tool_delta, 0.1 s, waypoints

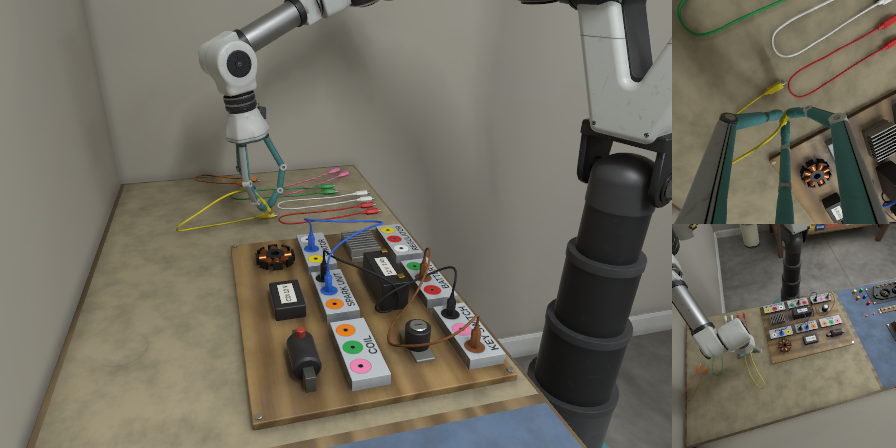R -150 431 969, 14 99 4, 72 -8 -69, 7, tips 0 -8 199, 10 5 199, -8 7 199. Base. Camera 474, 0 44 90, 100 0 0

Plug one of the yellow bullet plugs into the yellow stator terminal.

R497498491500500500496t500513495i483489492m517489492 B500499500
